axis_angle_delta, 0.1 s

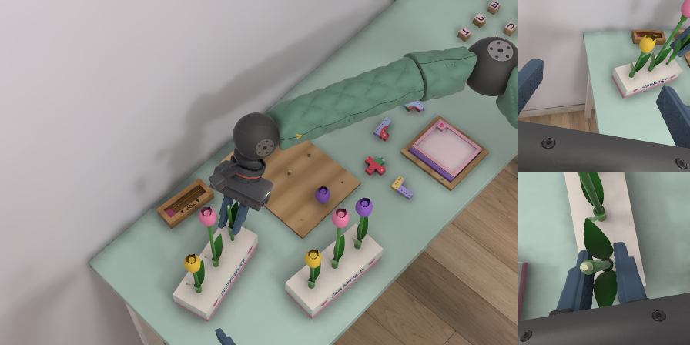R 699 350 922, -22 49 -84, 91 42 1, 20. L 460 578 1105, 86 -6 -50, -11 -99 -7, 110. Base. Camera 23 700 2390, 43 -27 -86, -57 -82 -3

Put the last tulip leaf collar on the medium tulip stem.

right position: 0.0 0.1 -2.2; rotation: -0.67 -0.75 0.02 0.1; gripper: 1.7
left position: 0.0 0.0 0.0; rotation: 0.26 -0.97 0.03 0.1
base: 0.0 0.0 0.0
